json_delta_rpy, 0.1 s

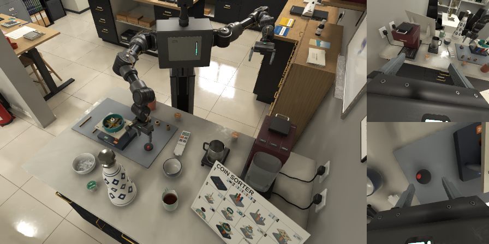R 669 -268 108, 4 -4 -100, -64 -77 1, 70. L 339 432 361, 84 -41 -37, -46 -88 -8, 110. Base. Camera 1453 -108 1090, -67 5 -74, 8 100 0

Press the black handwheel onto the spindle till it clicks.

{"right": {"position": {"x": 2.0, "y": 3.6, "z": -8.4}, "rotation": {"roll": 0.4, "pitch": 0.7, "yaw": -0.6}}}
